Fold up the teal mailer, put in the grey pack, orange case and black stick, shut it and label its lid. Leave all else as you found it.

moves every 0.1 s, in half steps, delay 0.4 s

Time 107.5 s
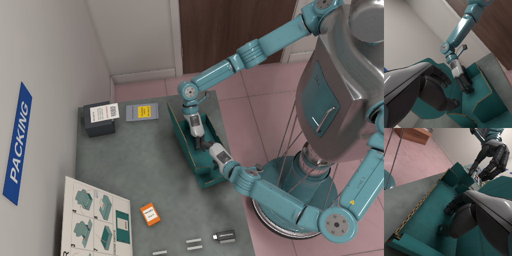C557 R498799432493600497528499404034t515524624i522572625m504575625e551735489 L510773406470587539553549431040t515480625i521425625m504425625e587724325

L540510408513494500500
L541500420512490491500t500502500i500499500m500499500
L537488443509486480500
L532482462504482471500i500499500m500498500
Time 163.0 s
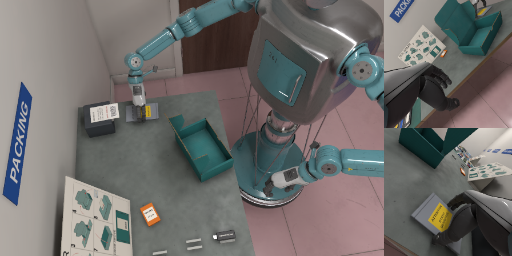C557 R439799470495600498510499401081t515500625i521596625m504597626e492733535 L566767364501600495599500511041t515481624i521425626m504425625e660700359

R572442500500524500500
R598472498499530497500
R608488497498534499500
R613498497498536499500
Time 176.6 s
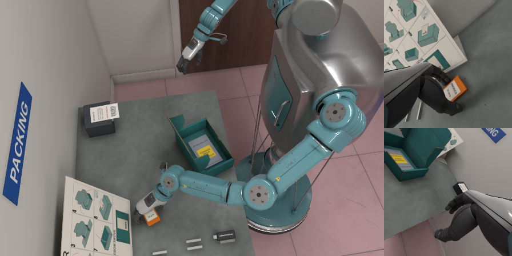C557 R493767504496600503422499438056t515511625i521583625m504583625e558707573 L456799356502600495587501550061t515491625i521415626m504416625e546736350

Lt500490499i500508500m500507500
Lt500490499m500506500
Lt500489498i500508499m500506499
Lt500488498i500508499m500506499
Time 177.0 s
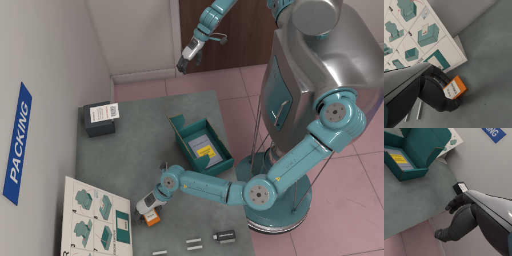C557 R493767504496600503422499438056t515511625i521583625m504583625e558707573 L456799356502600495587501550045t516481624i521422625m504421624e546736350

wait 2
L500476500
L500448500e499482477
L500418500e497472467
L505402503e500470466
L520400513e507474465
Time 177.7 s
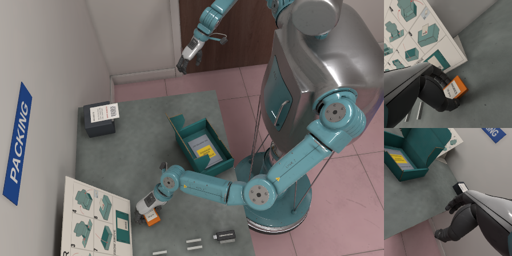C557 R493768504496600503422499438056t515511625i521583625m504583625e558707573 L456799356502600495587501550043t515482624i521423625m504423625e546736349

L536410522
L536438522
L525466516
L513488509
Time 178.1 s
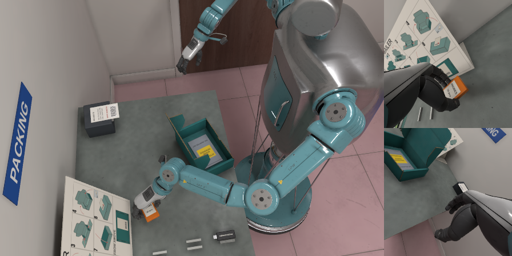C557 R493767504496600503422499438056t515511625i521583625m504583625e558707573 L458779357501600495587502550043t515482624i521423625m504423625e547730342

hold
hold
hold
B498502501
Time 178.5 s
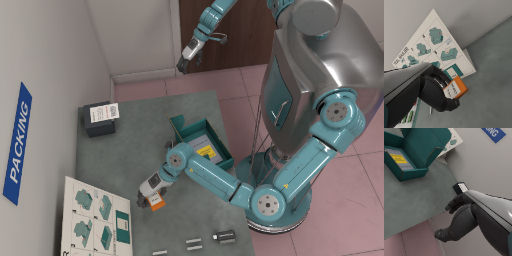C557 R493767504496600503422499438056t515511625i521583625m504583625e558707573 L464770361501600495587502550043t515482624i521423625m504423625e548729339

B491511502
B481522504
B472532506
B467540508
B464543508
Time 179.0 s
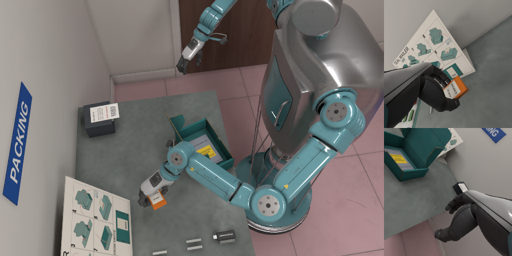C557 R493768503496600503422499437056t515511625i521583625m504583625e560707571 L465770360502600495587501550043t515482624i521423625m504423625e550729337

B464542508
B468538508
B474531506
B483521504
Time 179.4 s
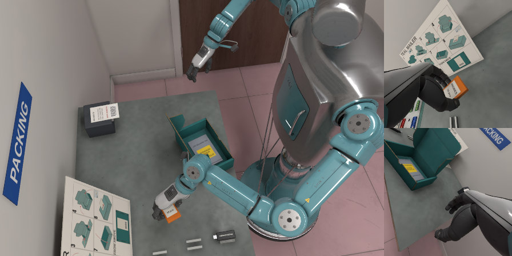C557 R507767488496600503423499436056t515511625i521583625m504583625e573707557 L481770344502600495585501552043t515482624i521423625m504423625e569728322

B493509502
hold
hold
hold
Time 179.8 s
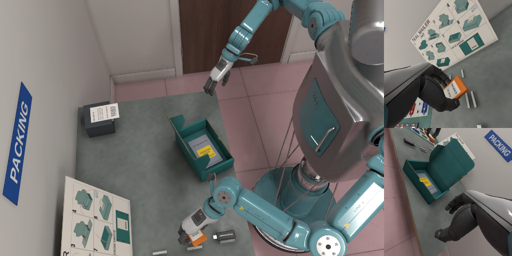C557 R522767472495600504425499434056t515511625i521583625m504583625e585707544 L500770328502600495584501554043t515482624i521423625m504423625e585729309

hold
hold
hold
L528504537500508500500
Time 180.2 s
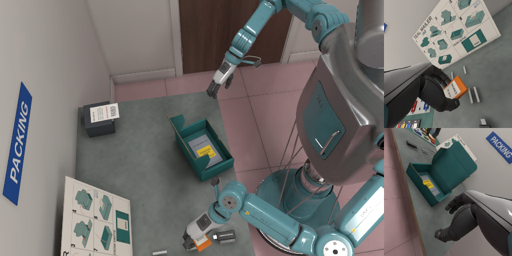C557 R522768472496600503425499434056t515511625i521583625m504583625e585707544 L500770328502600495584501554043t515482624i521423625m504423625e585729309

L555506575500516500500
L569510591500518500500
L567508591500518500500
L566510592501520498500
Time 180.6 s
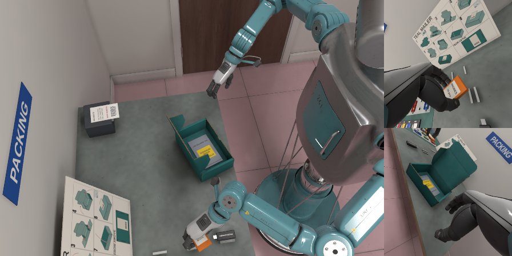C557 R523768471496600503425499434056t515511625i521583625m504583625e585707544 L501770328502600495585501553043t515482624i521423625m504423625e586729309

L566510592501520498500t502488498m500506499e506520514
L567510591500518500500e501520519
L567508591500518500500
L566508592501518498500
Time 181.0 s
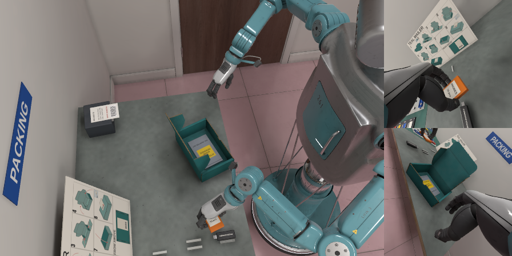C557 R523768471496600503425499434056t515511625i521583625m504583625e585707544 L516772350501600495592501540043t515482624i521423625m504423625e590735310

L563508593501520498500
L550510597501520498500
L531508603500520500500e473518563
L498506606498520499500t499488498e461506572
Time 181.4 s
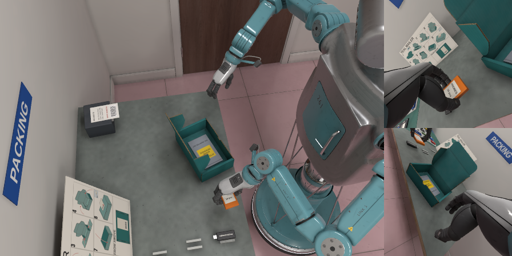C557 R523768471496600503425499434056t515511625i521583625m504583625e585708544 L529774367500600495596502528043t517482624i521423625m504424625e590740316

L469504604500520500500e456498578
L454504602501520498500e457492579
L444506595501520498500e461486577
L426512567502514501500e467478562
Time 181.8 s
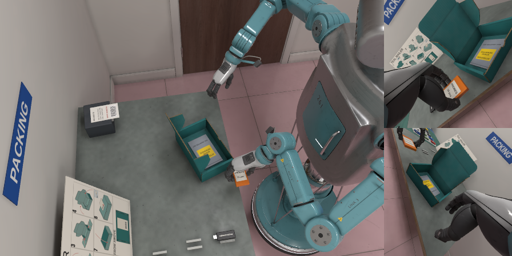C557 R523767471496600503425499434056t515511625i521583625m504583625e585707544 L537776388499600494599502514043t517482624i521423625m504424625e585744329

L412518537502510501500
L425516512
L454512498
L478506495
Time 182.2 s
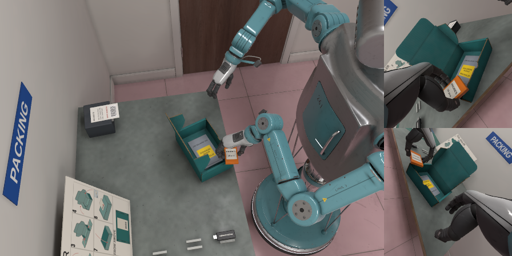C557 R523767471496600503425499434056t515511625i521583625m504583625e585707544 L527777409500600494600500500043t516482624i521424625m504423625e577741345

L493502496
hold
hold
hold
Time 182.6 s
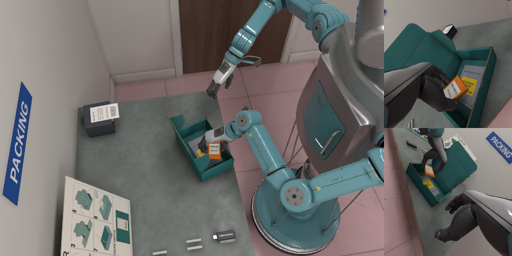C557 R523768471496600503425499434056t515511625i521583625m504583625e585707544 L514780411500600495600500497043t516482624i521424625m504423625e574738349

hold
L497526505
L497550510
L499562506
L499560502
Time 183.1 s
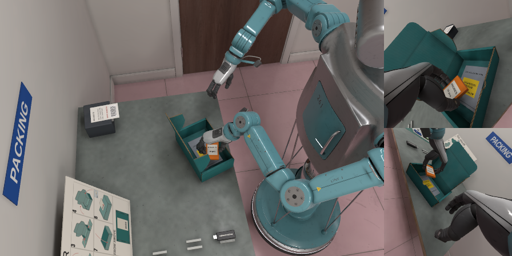C557 R523767471496600503425499434056t515511625i521583625m504583625e585707544 L513780411499600495600501497043t516482624i521424625m504423625e574739348

L500550500
L502534501t500491499i500505499m500505499
L502516501t500497500i500502500m500502500
Lt500501500i500499500m500499500
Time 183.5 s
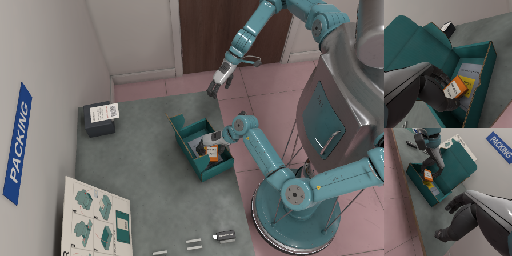C557 R523768471496600503425499434056t515511625i521583625m504583625e585707544 L513790412499600495600501497043t516482624i521424625m504423625e577742351

L500500500t500501500i500498500m500498500
Lt500501500i500498500m500498500
Lt500502500i500498500m500497500
Lt500506500i500495500m500495500
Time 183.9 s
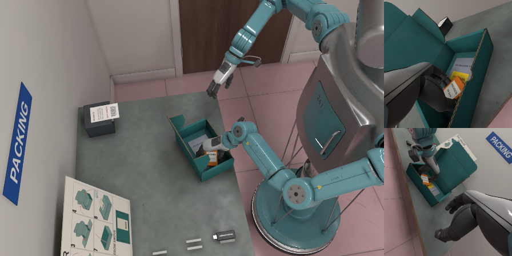C557 R523767471496600503425499434056t515511625i521583625m504583625e585707544 L513796413499600495600501497045t516483624i521423625m504423625e578743352

Lt500507500i500494500m500494500
hold
hold
hold
hold
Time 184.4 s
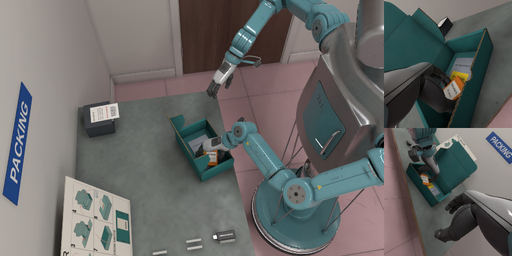C557 R523767471496600503425499434056t515511625i521583625m504583625e585707544 L513796413499600495600501497057t516489624i521417625m504417625e578743352

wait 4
L497500501
Le494494499
hold
hold
hold
L500462500
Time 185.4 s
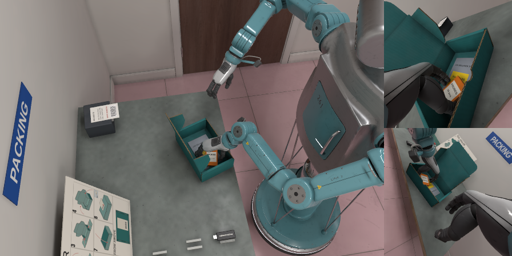C557 R523768471496600503425499434056t515511625i521583625m504583625e585707544 L513796413499600495600501497061t515491624i521415625m504415625e577743352

L502426501
L512412507
L527420512t500498500i500502500m500502500
L554434522500502500500t500494500i500503500m500501500e493492501
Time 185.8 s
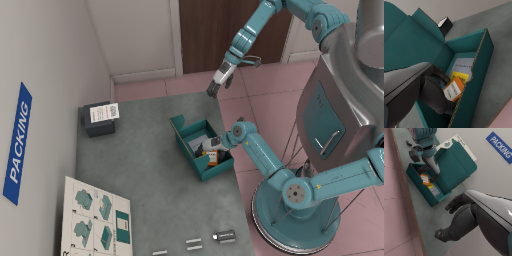C557 R523767471496600503425499434056t515511625i521583625m504583625e585707544 L513791413499600495600501497061t515491624i521415625m504415625e577742351

L576454523500506500500t500499500i500501500m500502500e500500496
L571476490498520499500m500501500
L552494451498532499500
L538504430500538500500
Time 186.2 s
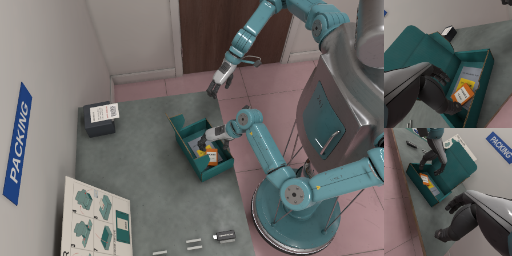C557 R523768471496600503425499434056t515511625i521583625m504583625e585707544 L521775416498600495600501496056t516488624i521417625m504416625e574739350

L534506425501538498500
L535504426499538497500
L533504427498538499500
L525504425500538500500
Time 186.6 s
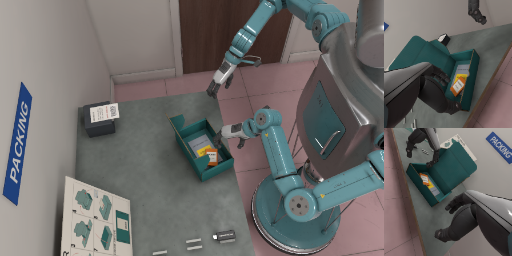C557 R523767471496600503425499434056t515511625i521583625m504583625e585707544 L531774408497600495597502477058t515489624i521417625m504417625e578740336

L517502425501538498500e541456406
L506500426501538498500
L497500426499540497500
L483498425498538499500
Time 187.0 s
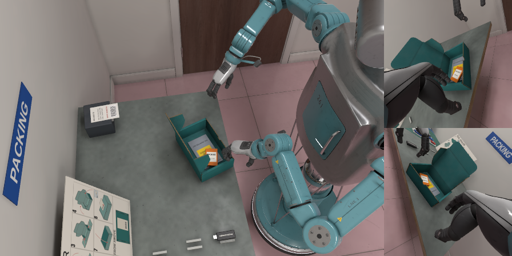C557 R523767471496600503425499434056t515511625i521583625m504583625e585707544 L538774393496600496587502450058t515489624i521417625m504417625e588736315

L474496425500538500500
L470494425501538498500
L467494426501538498500
L467494426500538500500
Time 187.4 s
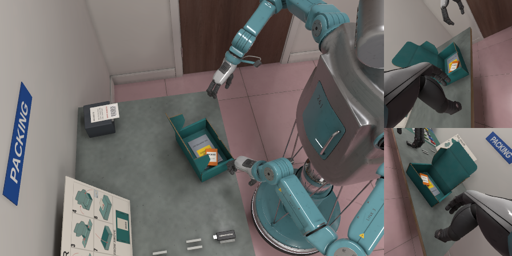C557 R523767471496600503425499434056t515511625i521583625m504583625e585707544 L538774377495600497569501428058t515489624i521417625m504417625e595725299

L467494426500540500500
L470496425500540500500
L469502427500538500500
L473526424500534500500
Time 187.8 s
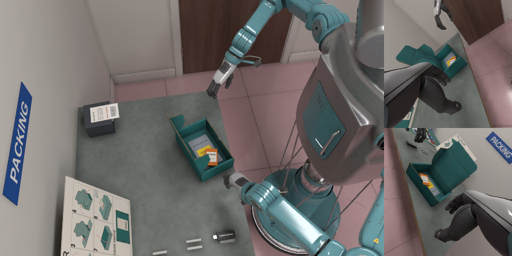C557 R523767471496600503425499434056t515511625i521583625m504583625e585707544 L530773358495600499544501410058t515489624i521417625m504417625e597717294

L478548427500528500500
L489552449500516500500
L494536474497506501500
L498520490
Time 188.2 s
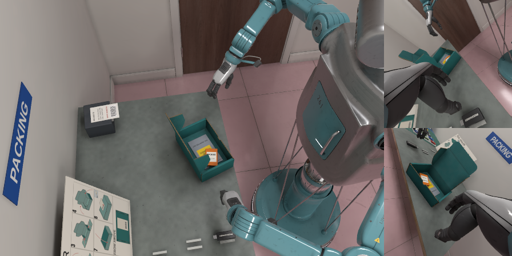C557 R523767471496600503425499434056t515511625i521583625m504583625e585707544 L524776342495600501519502402058t515489624i521417625m504417625e595717295

hold
hold
hold
L500524500m500501500
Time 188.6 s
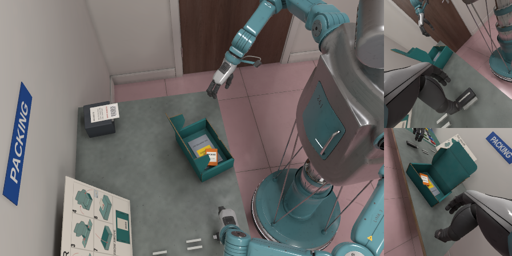C557 R523767471496600503425499434056t515511625i521583625m504583625e585707544 L523783337495600500514501401058t515489624i521417625m504417625e593720298

L503550499500498500500t500496500i500503500
L503556499t500498500i500502500m500502500
L503548499t500495500i500505500m500505500e497514510
L502538501t500496500i500505500m500505500
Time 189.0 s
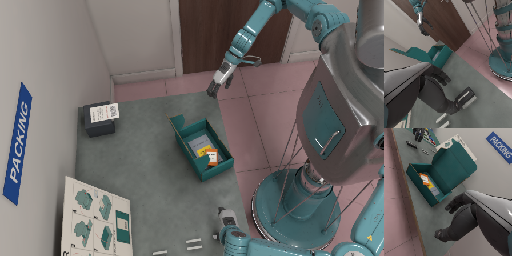C557 R523767471496600503425499434056t515511625i521583625m504583625e585707544 L523784337495600500514501401058t515489624i521417625m504417625e593720298

L500530500t500496500i500505500m500505500
L500518500t500496500i500505500m500505500
Lt499500500i500501500m500501500
Lt500495499i500503499m500502499
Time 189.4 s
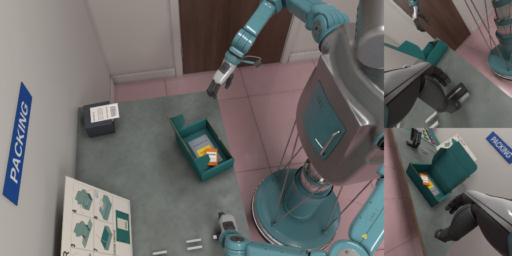C557 R523768471496600503425499434056t515511625i521583625m504583625e585708544 L523795337495600500515501401048t516485624i521422625m504422625e592724301

Lt500499500i500502500m500502500
Lt500494500i500508500m500508500
Lt500489500i500511500m500511500
Lt500489500i500511500m500511500
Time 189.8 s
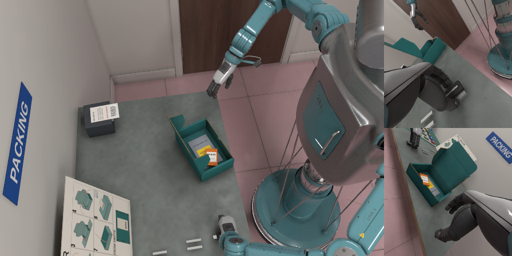C557 R523767471496600503425499434056t515511625i521583625m504583625e585707544 L523797337495600500515501401040t515481624i521426625m504426625e592725302

Lt500491500i500505500m500505500
Lt500498499i500501499m500500499
Lt500493497i500504498m500501498
Lt501488496i500507497m500503498
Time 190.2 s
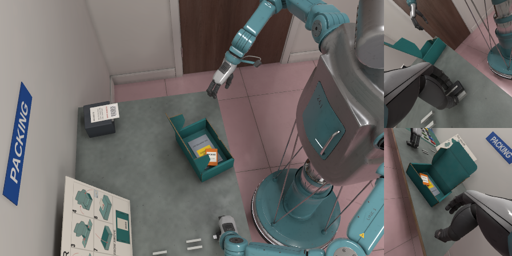C557 R523767471496600503425499434056t515511625i521583625m504583625e585707544 L523797337495600500515501401024t515475625i521435626m504435626e592725302

Lt501487497m500504499
Li499508498
hold
hold
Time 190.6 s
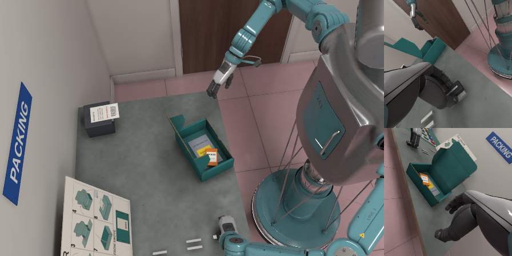C557 R523767471496600503425499434056t515511625i521583625m504583625e585707544 L523797337495600500515501401024t515474624i521435625m504434625e592725302

Li500508498
L500496500
L501474503
L501448507500498500500
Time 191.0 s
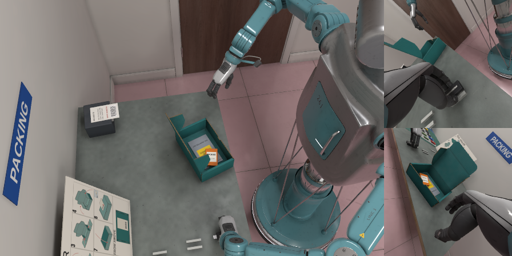C557 R523767471496600503425499434056t515511625i521583625m504583625e585707544 L523797337495600500515501401024t515473624i521435625m504435625e592725302

L507426524500494500500
L517420545500490500500
L526440571500480500500
L535468591500470500500e516484483
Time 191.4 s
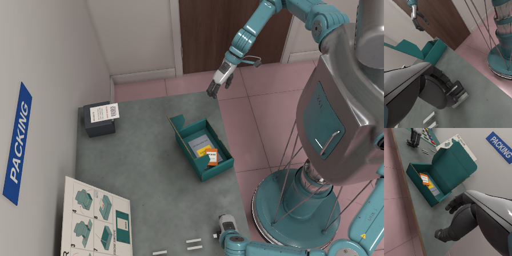C557 R523767471496600503425499434056t515511625i521583625m504583625e585707544 L523792338495600500516501401024t515473624i521435625m504435625e593723300

L538482602500464500500
L541486606503462499500
L541490606503462499500
L536490606503462499500
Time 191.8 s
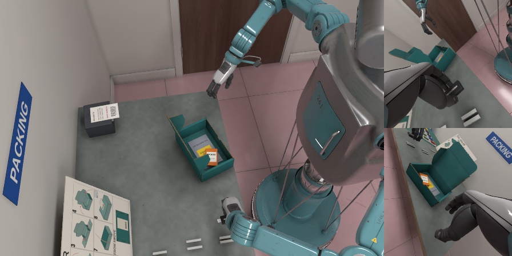C557 R523767471496600503425499434056t515511625i521583625m504583625e585707544 L528779351495600498529500404024t515473624i521435625m504435625e596718295

L524492608502462501500
L507492610502464501500
L484496610502466501500
L468498606500470500500
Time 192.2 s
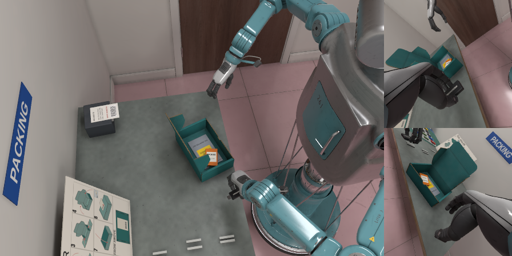C557 R523767471496600503425499434056t515511625i521583625m504583625e585707544 L537776377495600497557501418023t515473624i521435625m504435625e594721298

L457500602500474500500
L451502599500476500500
L450502598502478501500e453510609
L447502599502478501500e458500612
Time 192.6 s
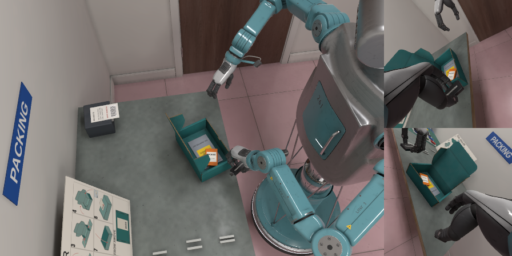C557 R523767471496600503425499434056t515511625i521583625m504583625e585708544 L534776397496600497573501431023t515473624i521435625m504435625e583731315

L443502597499478502500
L440504590499480502500e467478612
L425514560500486500500e464452583
L410520524502490501500e464438558
